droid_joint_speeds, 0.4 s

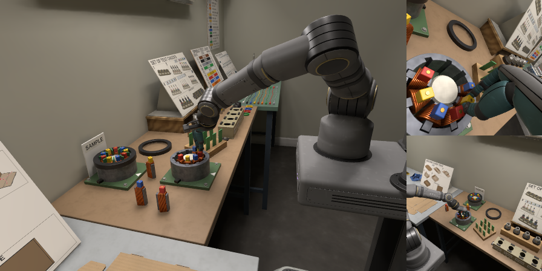R joints -73 55 -69 114 28 30 50, 488 22 907, -2 -3 -100, 62 -79 1, 2, tips 13 27 105, 14 47 106, 6 38 53. Torso joints 575. Base. Camera 222 745 1274, 30 -87 -38, -95 -31 -5

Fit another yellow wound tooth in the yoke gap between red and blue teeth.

[-0.05, -0.05, -0.07, 0.00, -0.04, 0.05, -0.02, 0.97, -0.002, -0.031, 0.007, -0.004, 0.033, 0.011, 0.000, 0.000, 0.000, 0.000, 0.000, 0.000, 0.000]
